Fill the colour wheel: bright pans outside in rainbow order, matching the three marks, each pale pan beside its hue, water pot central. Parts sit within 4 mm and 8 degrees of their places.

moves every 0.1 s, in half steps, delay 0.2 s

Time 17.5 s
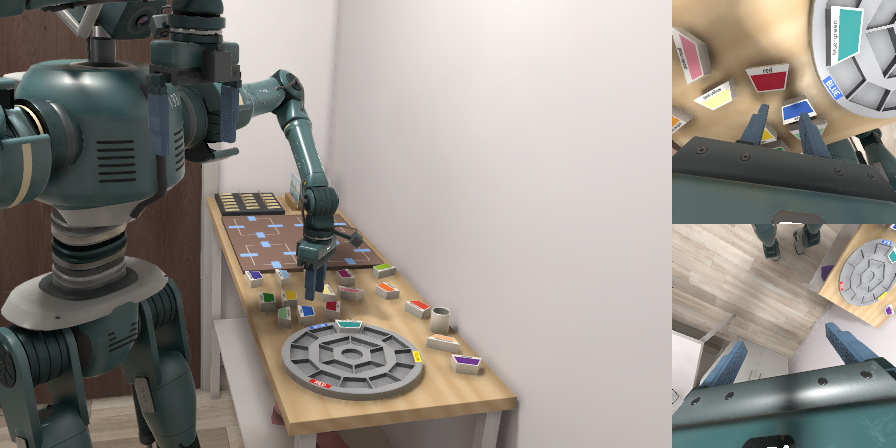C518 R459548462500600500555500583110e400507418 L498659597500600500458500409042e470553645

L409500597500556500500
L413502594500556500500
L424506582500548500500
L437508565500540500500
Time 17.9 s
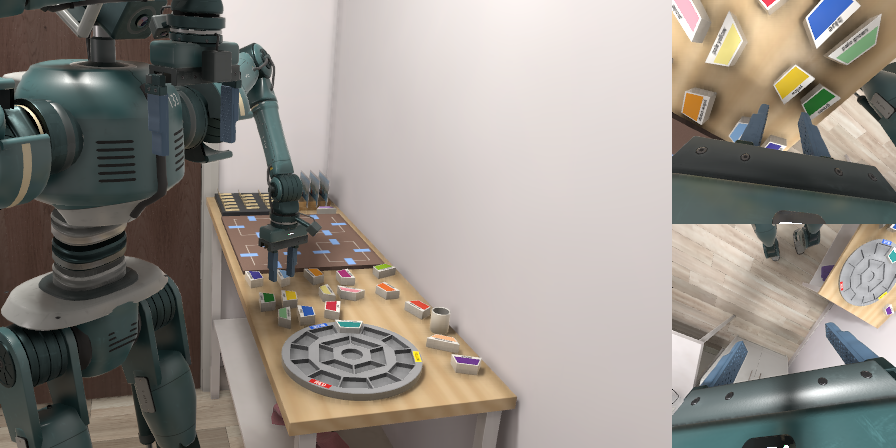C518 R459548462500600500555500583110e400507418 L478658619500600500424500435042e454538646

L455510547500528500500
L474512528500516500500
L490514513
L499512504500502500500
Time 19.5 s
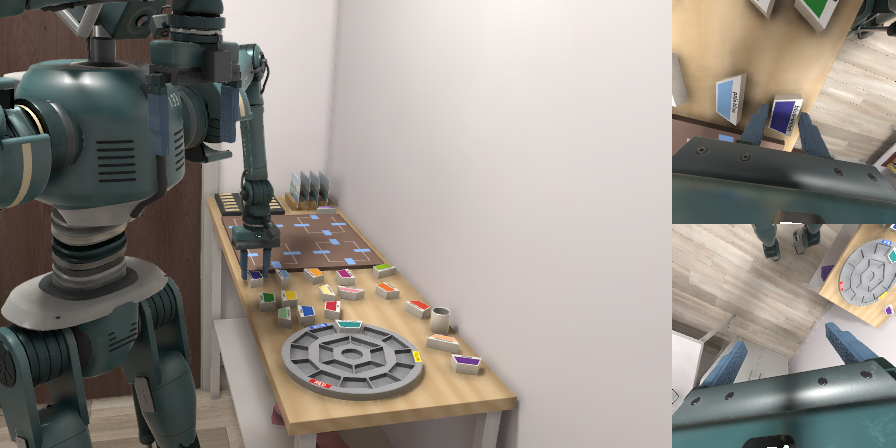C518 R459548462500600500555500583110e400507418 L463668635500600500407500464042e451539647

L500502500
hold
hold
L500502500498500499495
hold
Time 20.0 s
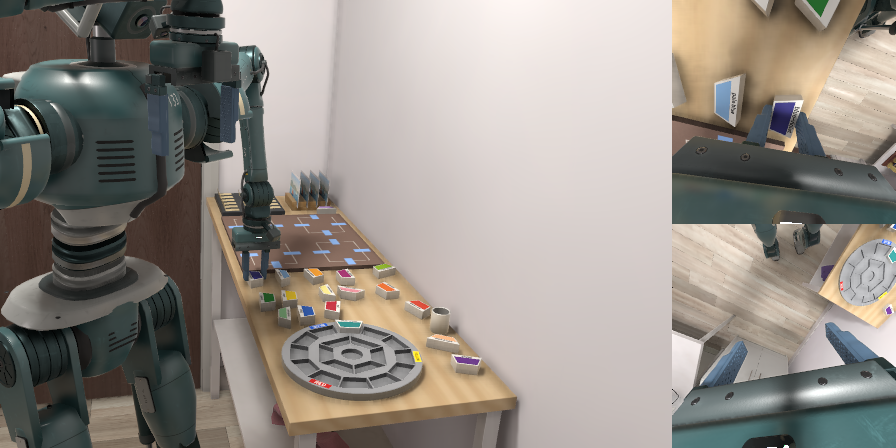C518 R459548462500600500555500583110e400507418 L463668635500600500407500464034e451540647

hold
L500494500
L500484500
L500470500
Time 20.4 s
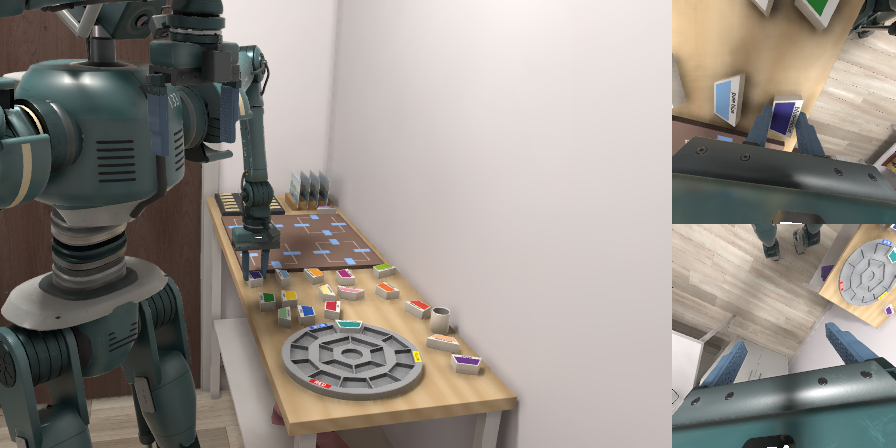C518 R459548462500600500555500583110e400507418 L462668635500600500407500464034e452540647

L501462496500502500500
L505460487500506500500
L513462473500508500500
L524468451500514500500
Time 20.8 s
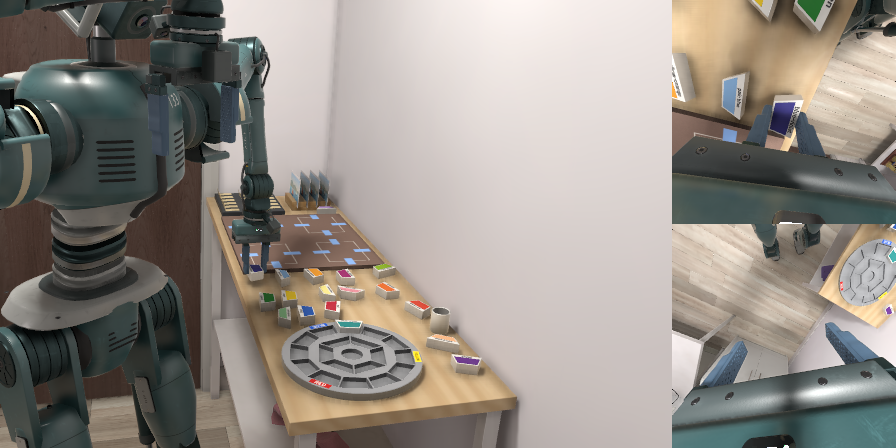C518 R459548462500600500555500583110e400507418 L463663635500600500406500465034e452534645

L533476429500524500500
L544486406500532500500
L554494388500536500500
L559498381500538500500
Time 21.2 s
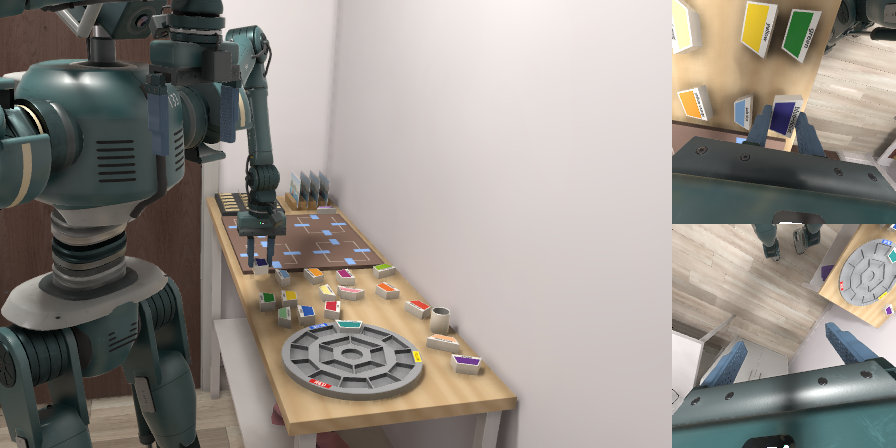C518 R459548462500600500555500583110e400507418 L467656625500600500403500476034e453529644

L557500381500538500500
L557500381498538499500
L557500381498538499500
L556500382500538500500
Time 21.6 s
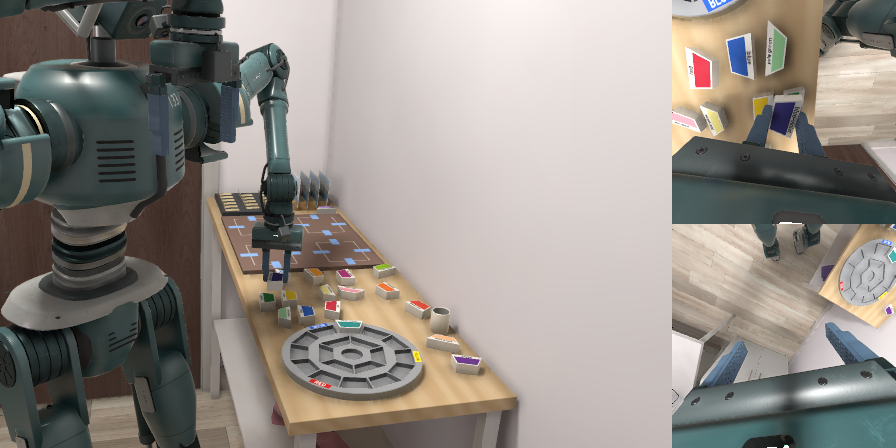C518 R459548462500600500555500583110e400507418 L480655600500600500400500504034e467541644

L554500386500536500500
L547504398498532499500
L538508416498526499500
L525510443499518497500
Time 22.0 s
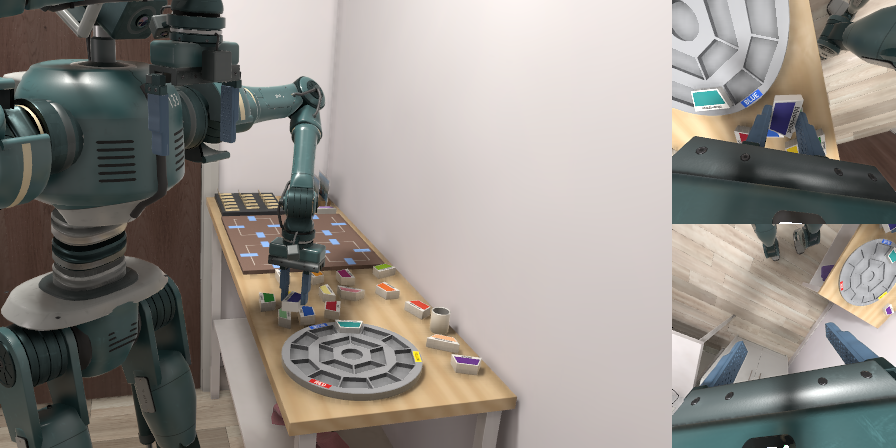C518 R459548462500600500555500583110e400507418 L492655574500600500405499532034e489558636

L516510465501512498500
L508512486500506500500
L501512496
L499510502
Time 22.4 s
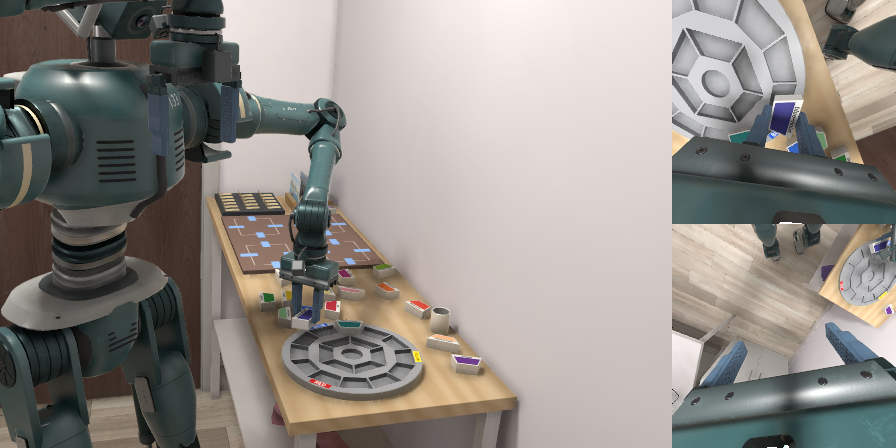C518 R459548462500600500555500583110e400507418 L498657561500600500411500545034e500567626

L500508500
hold
hold
hold
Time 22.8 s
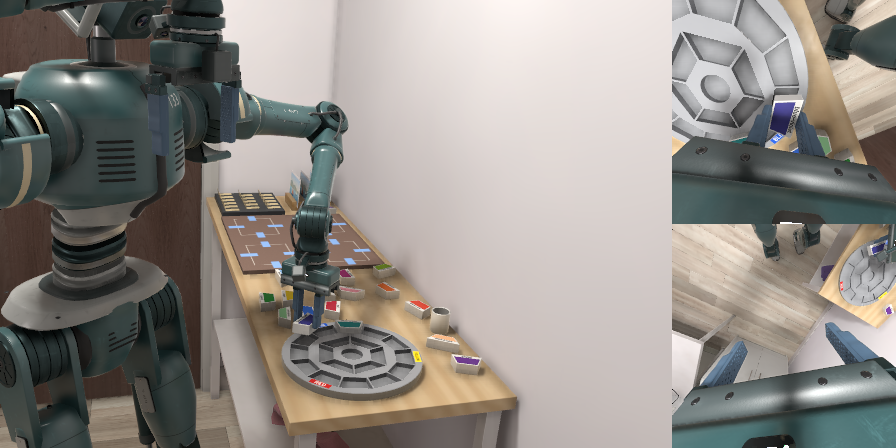C518 R459548462500600500555500583110e400507418 L498659560500600500411500547034e500568625

L500506500
L501512498
L501518498
L501520498
L500520500
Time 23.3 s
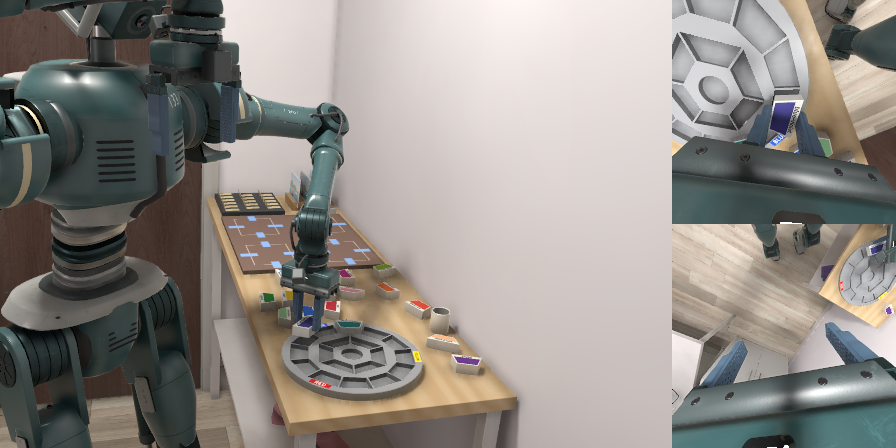C518 R459548462500600500555500583110e400507418 L498661559500600500412500547034e501569624

L500518500500498500500e508504490
L500514500
L501510498
hold
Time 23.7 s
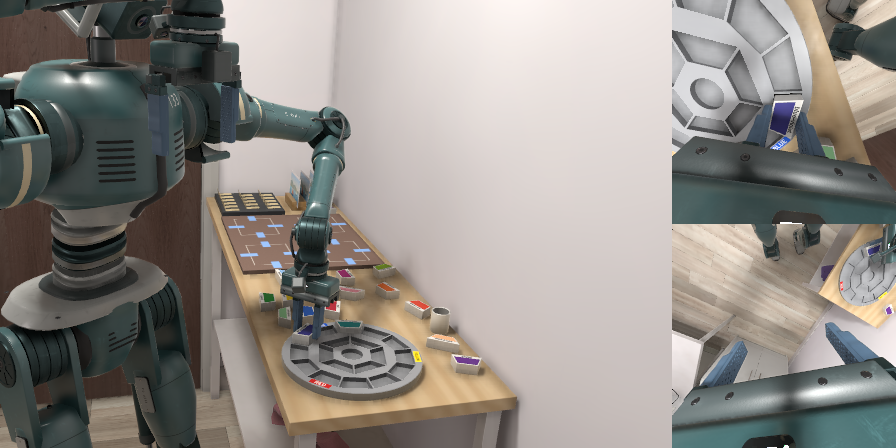C518 R459548462500600500555500583110e400507418 L498665559500600500411500546034e502570623

hold
hold
L500500500500500500510
L500500500500500500509
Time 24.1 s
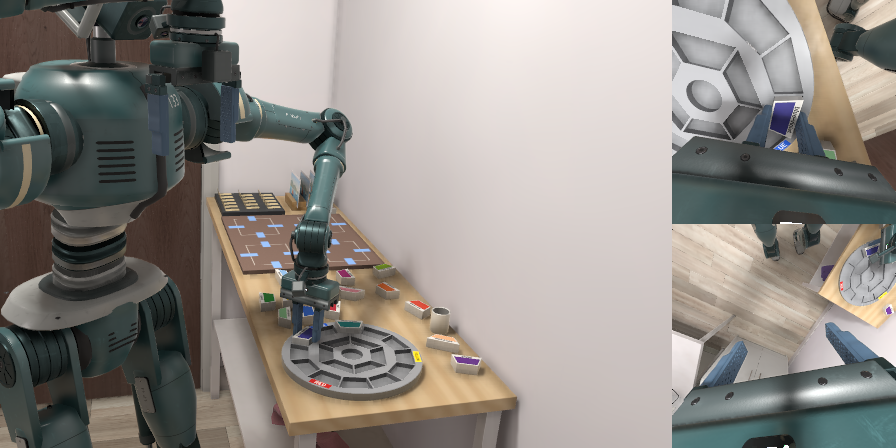C518 R459548462500600500555500583110e400507418 L498667559500600500411500546034e503571622

hold
hold
L500494500
L499488502
L500480500
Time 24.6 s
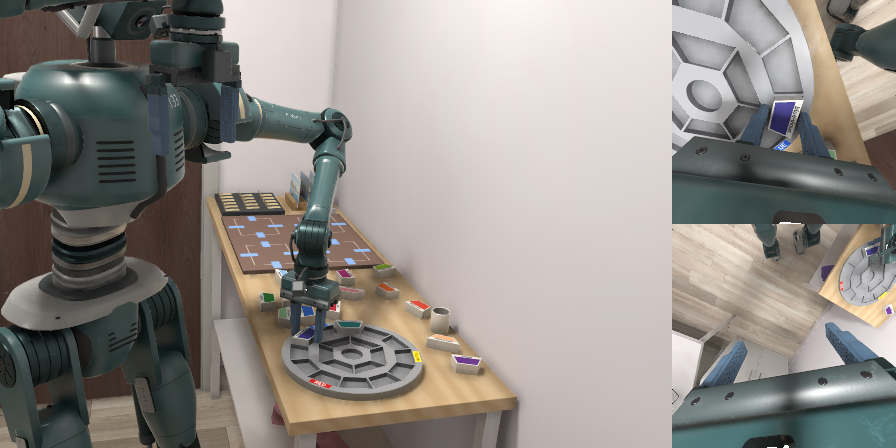C518 R459548462500600500555500583110e400507418 L498667559500600500411500546043e503571622

L500472500
L498470506500498500500
L493472519500492500500
L483478536500484500500
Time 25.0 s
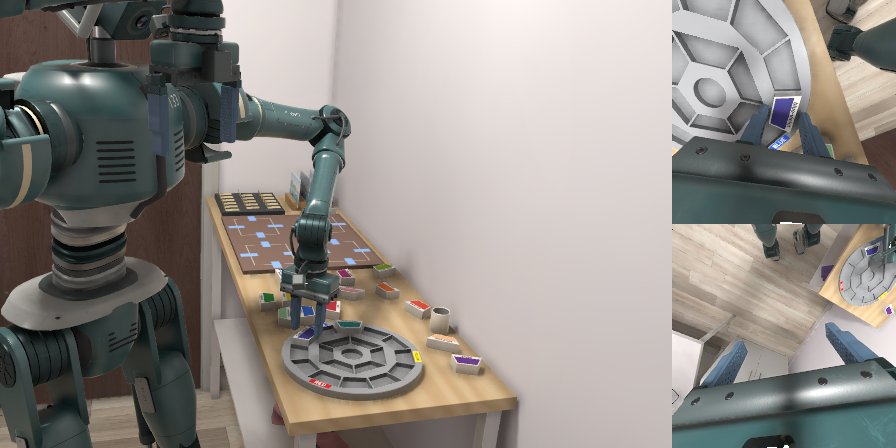C518 R459548462500600500555500583110e400507418 L498663559500600500411500546043e502569624

L473490556500476500500
L464500578500468500500
L454502598500460500500
L446500608500456500500
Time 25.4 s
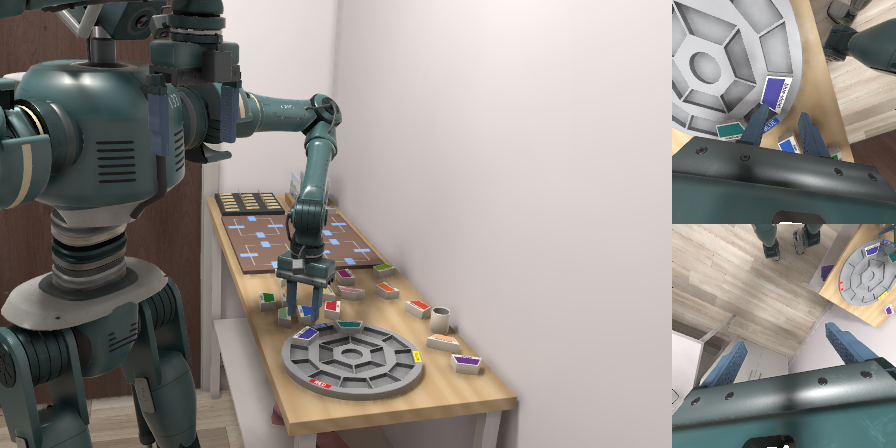C518 R459548462500600500555500583110e400507418 L496658565500600500407500538043e495563631

L441500608501454503500
L443504598501458503500e423440530
L448510580500466500500
L458514556500474500500
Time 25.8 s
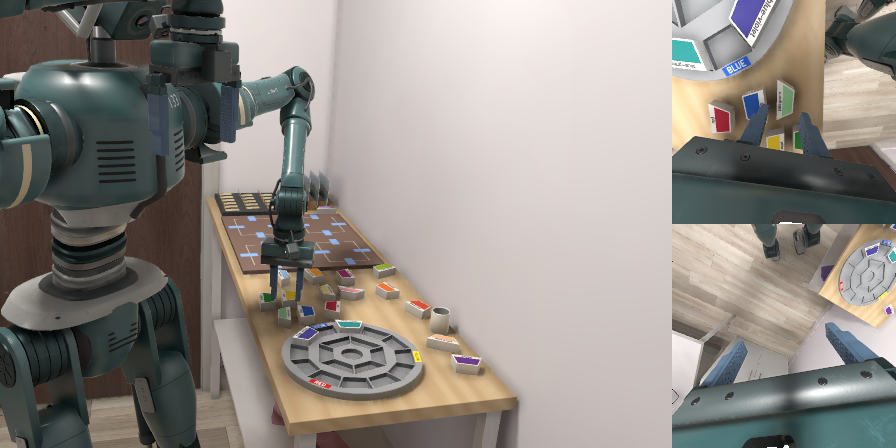C518 R459548462500600500555500583110e400507418 L484658590500600500400500504043e478549641

L471512536502482501500
L484512517500490500500
L493512506
L499512502
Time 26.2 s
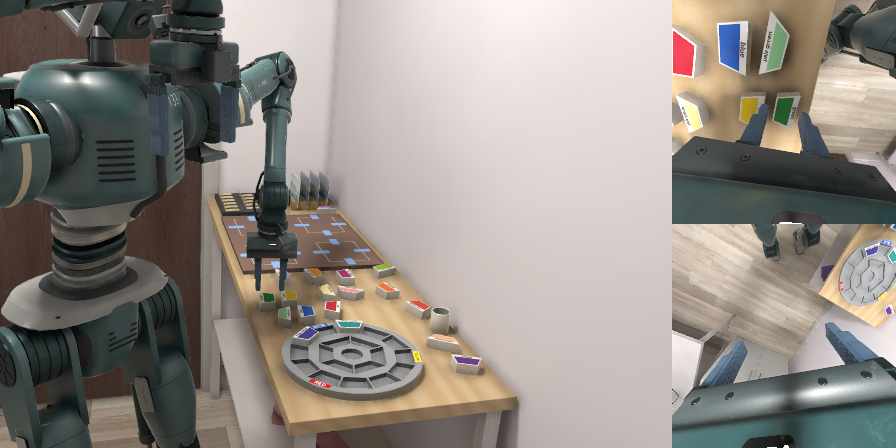C518 R459548462500600500555500583110e400507418 L475660603500600500401500483043e469543644

L503510499
hold
L500502500
hold
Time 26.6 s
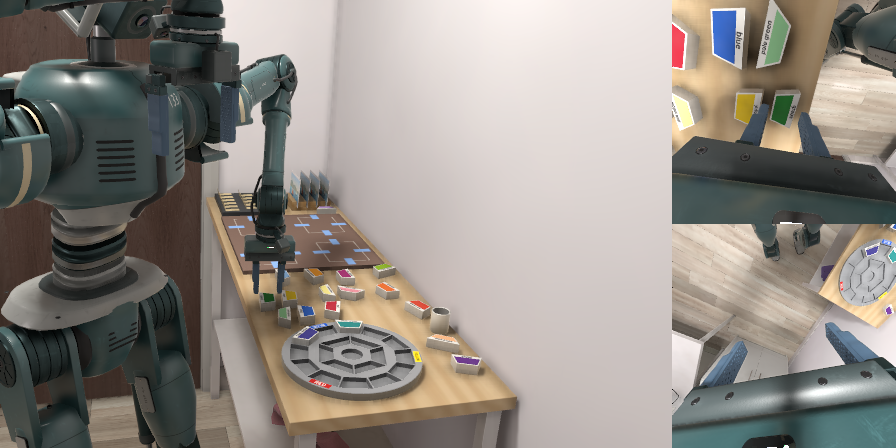C518 R459548462500600500555500583110e400507418 L474663604500600499402500481043e470544644

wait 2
L498510499
L497518501
L499522502
L501522503502502501500
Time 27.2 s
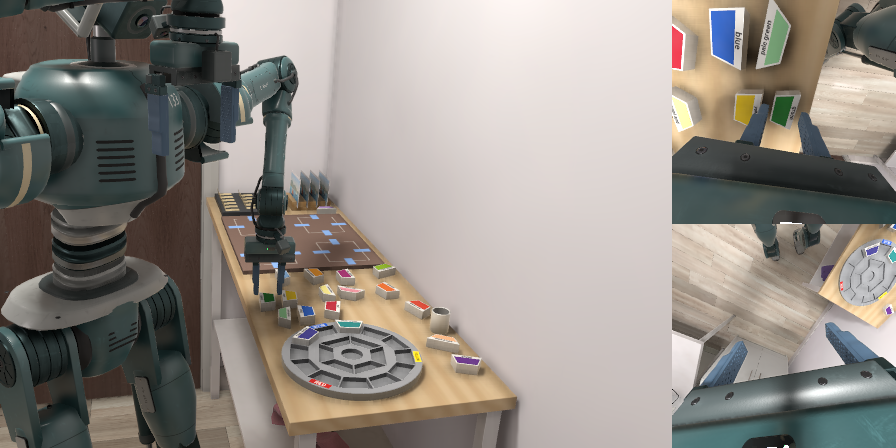C518 R459548462500600500555500583110e400507418 L474664604500600499402500482043e471546644

L500514500
L500506500500500500487
L500502500
L500502500
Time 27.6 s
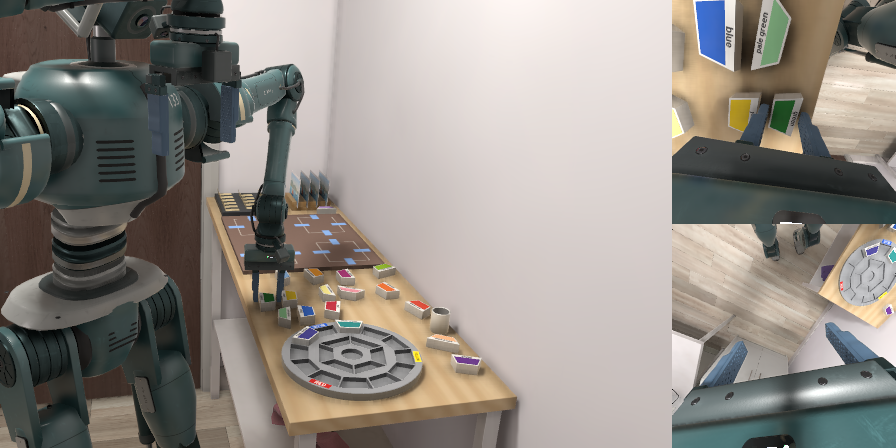C518 R459548462500600500555500583110e400507418 L474668604500600500402500483043e474549643

hold
L500502500
L500502500500500500495
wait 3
L500494500
L500484500
L500470500
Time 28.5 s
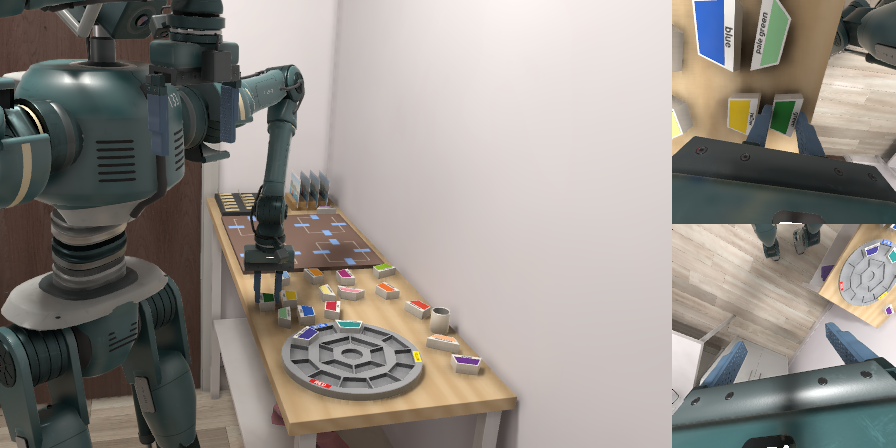C518 R459548462500600500555500583110e400507418 L474668604500600500402500482033e474549643

L503462499500502500500
L509460493500510500500
L520462489500524500500
L541468480500542500500
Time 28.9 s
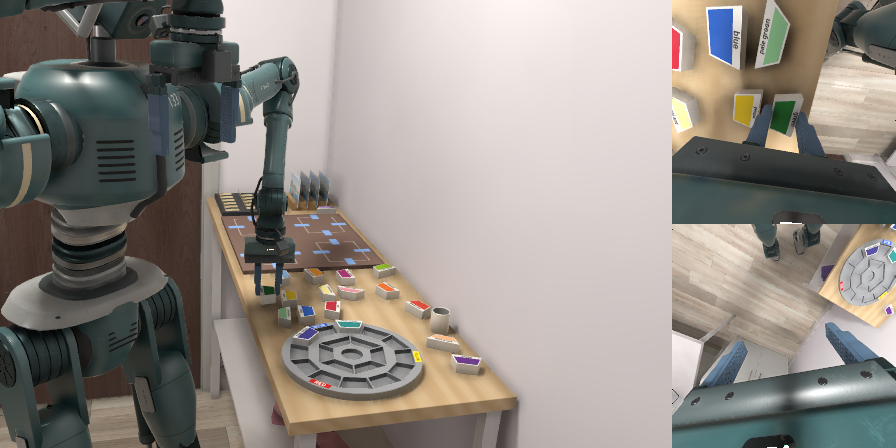C518 R459548462500600500555500583110e400507418 L474663604500600500402500483033e470544644

L558476469500560500500
L575486459500580500500
L588496452498594499500
L596500448498602499500
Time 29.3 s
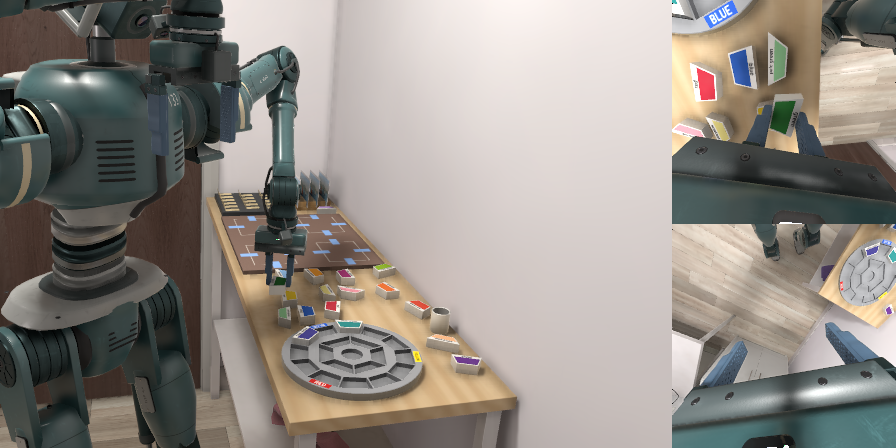C518 R459548462500600500555500583110e400507418 L482655599500600500401499513033e472540642

L597500446499604497500
L597500446499604497500
L596500448499602497500
L596500448498602499500
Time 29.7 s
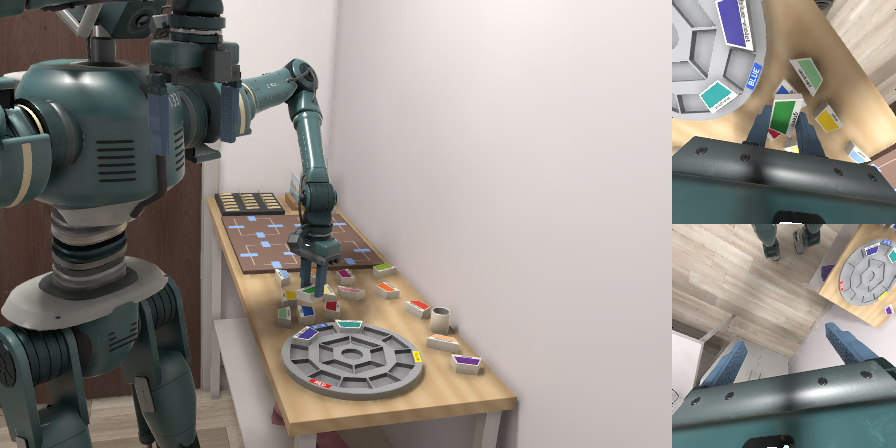C518 R459548462500600500555500583110e400507418 L502655588499600500435500576033e483548639

L594500449498600499500
L581504455499590497500
L566508464499572497500
L545510475501550498500
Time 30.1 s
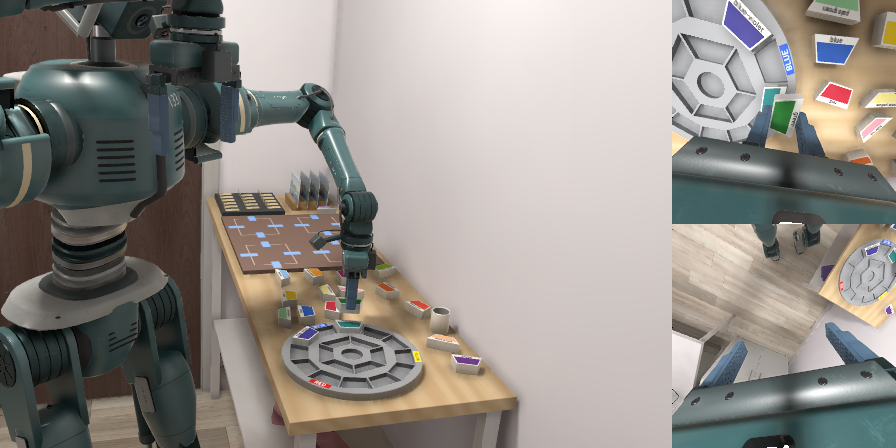C518 R459548462500600500555500583110e400507418 L523655577499600500506500600033e493560633

L528510485501530498500e518514481
L513512494501514498500
L503512499
L497510501
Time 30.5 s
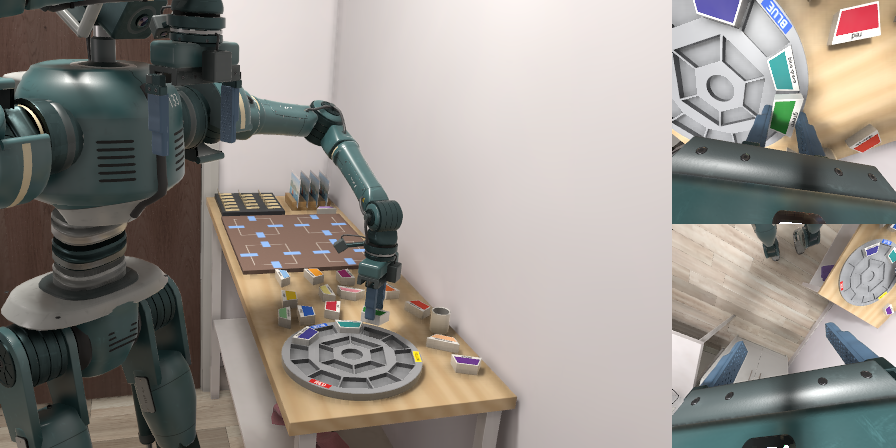C518 R459548462500600500555500583110e400507418 L533657571500600500544500590033e498567627

L500508500500500500500
hold
hold
hold
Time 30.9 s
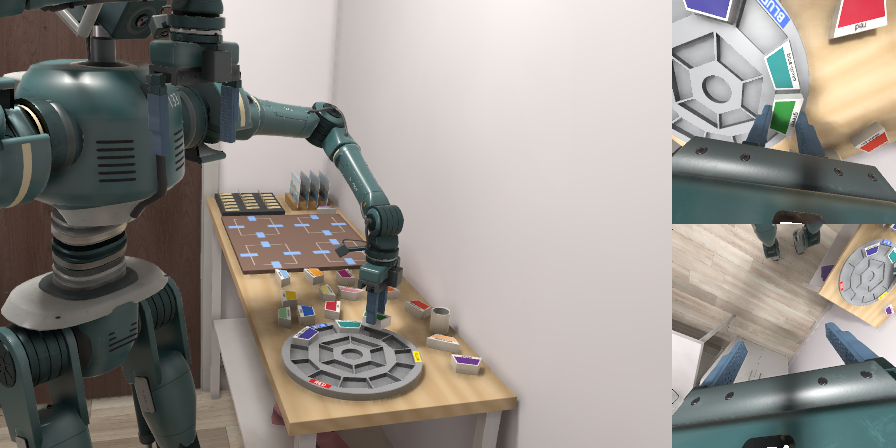C518 R459548462500600500555500583110e400507418 L534659571500600500546500589033e499568626

L500506500
L502512501500502500500
L503516499
L501518498
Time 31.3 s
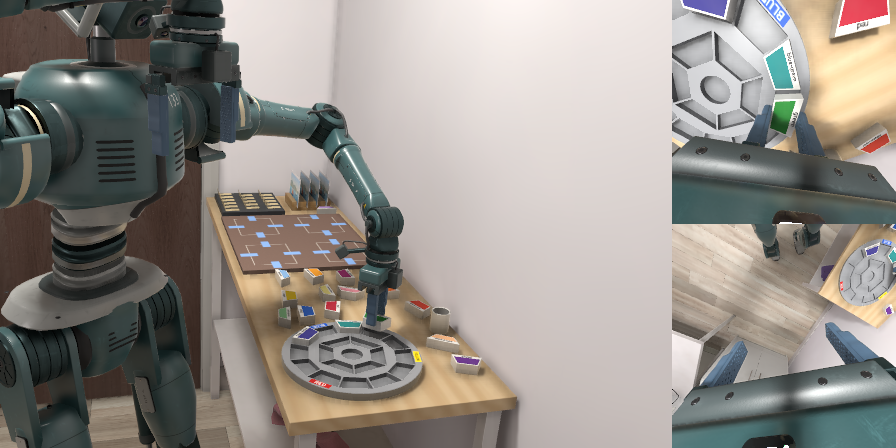C518 R459548462500600500555500583110e400507418 L534660571500600500546500589033e499568626

L500520500
L500518500
L500514500
L500510500
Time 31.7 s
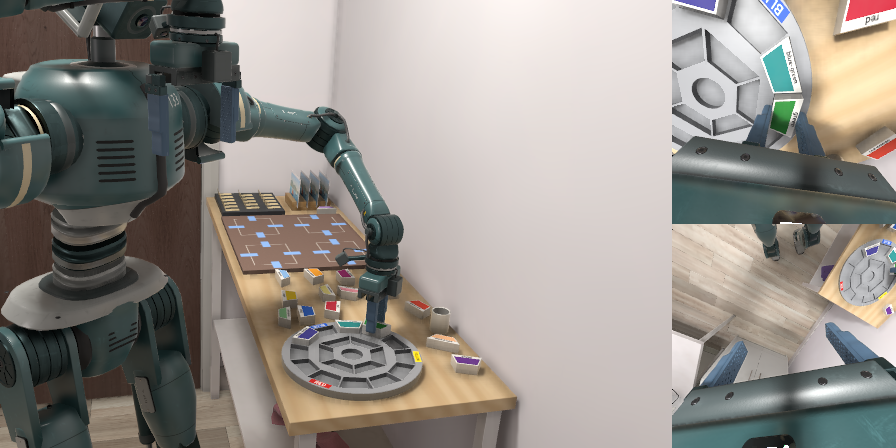C518 R459548462500600500555500583110e400507418 L534665570500600500547500588033e500570625

hold
hold
L500502500500500500510
L500500500500500500509
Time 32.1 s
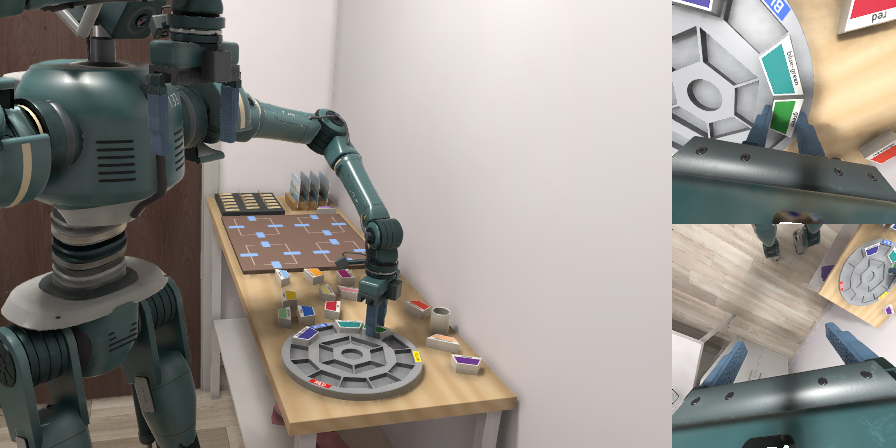C518 R459548462500600500555500583110e400507418 L534666570500600500547500588033e500571624

hold
hold
hold
L500492500
L500484500
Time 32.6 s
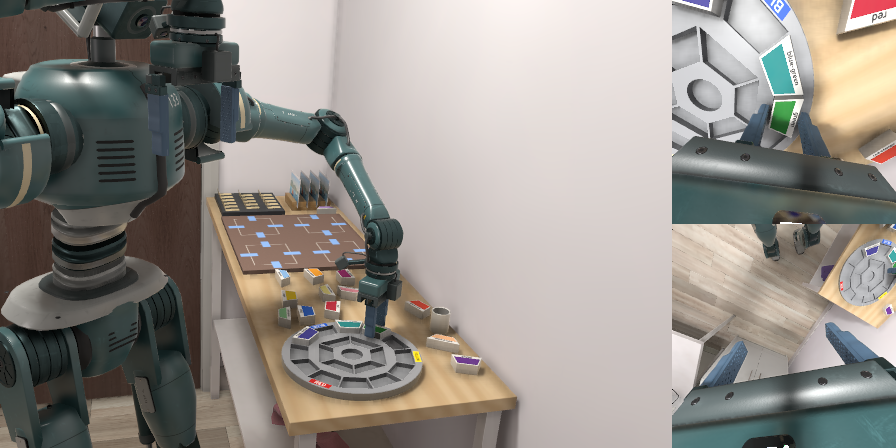C518 R459548462500600500555500583110e400507418 L534666570500600500547500588042e500571624

L502476501
L501470503
L502470512500496500500
L503474529500490500500
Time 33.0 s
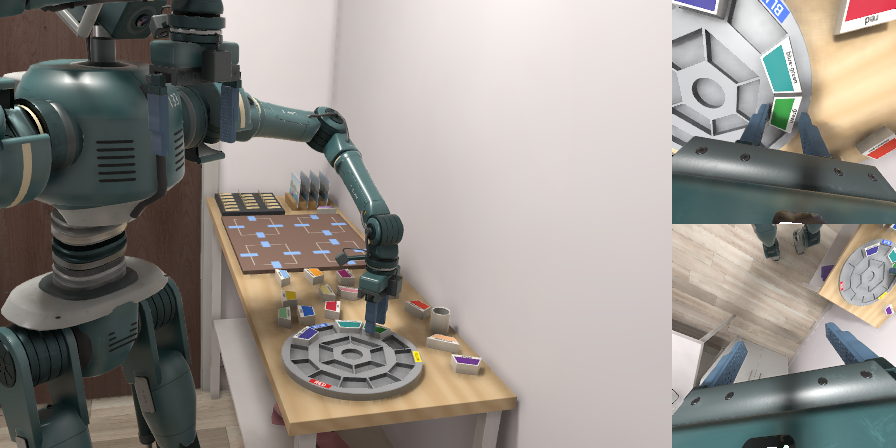C518 R459548462500600500555500583110e400507418 L534663571500600500547500588042e500570625

L506486550499482502500
L508496572500472500500
L511500597500464500500
L512500615500458500500
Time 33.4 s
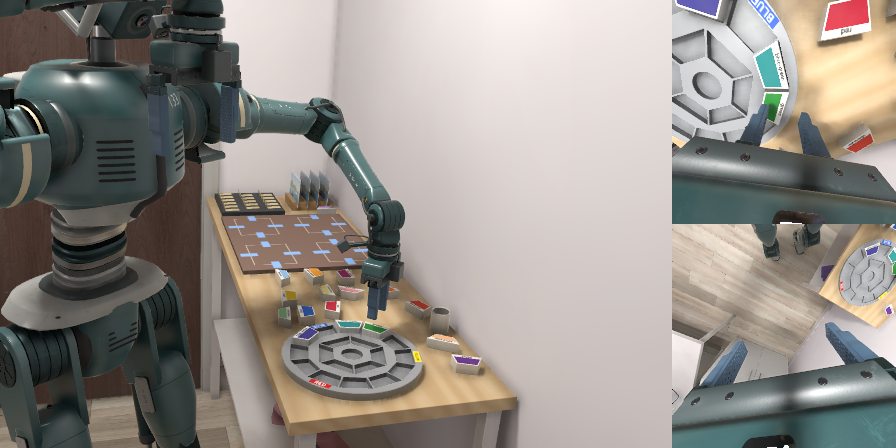C518 R459548462500600500555500583110e400507418 L535658577500600500540500592042e497565629

L513500624500456500500
L513502624500456500500
L513502622500456500500
L513500622500456500500
